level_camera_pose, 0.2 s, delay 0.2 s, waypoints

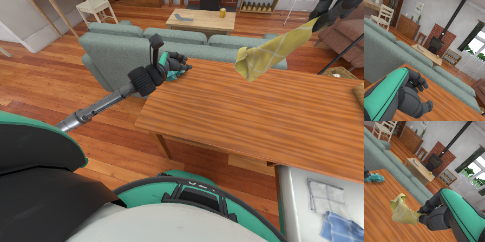R 265 122 293, -1 98 20, 1 -20 98, 0, tips 13 40 125, 24 48 125, 4 51 126, -12 47 121, -28 49 109. L 7 300 429, 83 42 38, 41 0 -91, 30, tips 15 -24 124, 21 -69 126, 4 -69 125, -12 -70 122, -28 -72 109. Base. Head 15 54. Camera 1279, -3 87 49, 100 4 0
R566530323499598520501480598000t500500500i500500500m500500500r500500500l500500500 L502575357583542538541500409030t500500500i500500500m500500500r500500500l500500500 B500500500 E500500

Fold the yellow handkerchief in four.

R563531335499598518500482598000t504518493i497490496m500495497l500501500 L501576359583542537542499409030t500501500l500501500 B499499500
